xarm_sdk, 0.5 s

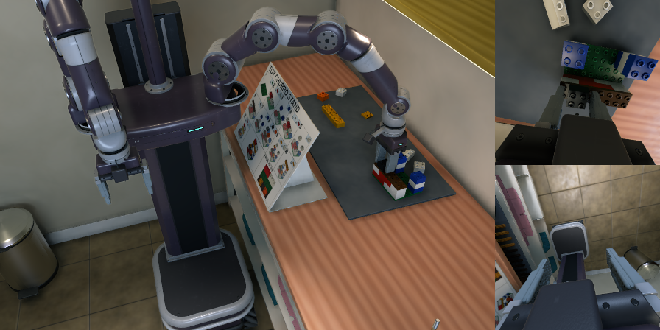R 323 -135 224, 0 0 -100, 0 -100 0, 94. L 297 614 78, 1 -1 -100, 100 7 1, 43. Base. Camera 1152 -14 975, -73 17 -66, 27 96 -6
right.set_servo_cartesian([322.7, -134.5, 223.8, 179.9, 0.1, 0.0])
right.set_gripper_position(850)
left.set_servo_cartesian([296.5, 613.8, 77.8, 179.5, 0.3, 93.8])
left.set_gripper_position(392)
base.move(0.0, 0.0, 0.0)

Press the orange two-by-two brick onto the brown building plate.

right.set_servo_cartesian([322.7, -134.4, 223.8, 179.9, 0.1, 0.0])
left.set_servo_cartesian([229.9, 615.5, 110.5, 179.5, 0.0, 96.1])
base.move(0.0, -0.1, 0.0)
